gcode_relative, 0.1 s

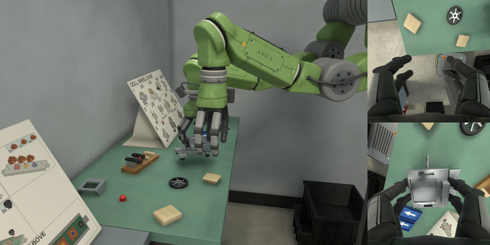R 534 97 881, 0 0 -100, 82 57 0, 71, tips 18 -45 147, 18 42 146, -18 42 147, -18 -44 147. L 414 367 988, 0 0 -100, 0 -100 0, 70, tips 18 43 147, 18 -43 147, -18 -43 147, -18 43 147. Base. Camera 257 1018 1245, 32 -90 -29, -94 -33 -1

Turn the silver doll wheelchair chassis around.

T1 G91 G1 X1.1 Y0.1 Z1.7 A0.0 B0.0 C8.0 S55.5
T1 M100 (thumb) 0.0 1.5 -0.5
T1 M100 (index) 0.0 -2.0 -0.5
T1 M100 (middle) 0.0 -2.0 -0.5
T1 M100 (ring) 0.0 2.0 -0.5
T2 G91 G1 X0.0 Y0.0 Z0.0 A0.0 B0.0 C0.0 S70.6
